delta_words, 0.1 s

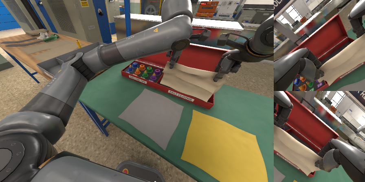R 328 228 304, -1 100 0, 51 1 86, 0, tips 16 37 124, 24 52 125, 6 53 125, -14 43 56. L 172 225 399, 0 100 -1, -50 -1 -87, 0, tips 17 -35 124, 24 -51 125, 6 -50 125, -14 -43 57. Base. Head 14 46. Camera 417, 0 72 70, 100 0 0

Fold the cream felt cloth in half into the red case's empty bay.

R right 0t502518493i499490496m500493496r500500500 L right 0t502483494i499508496m500509495r500500500 B500500500
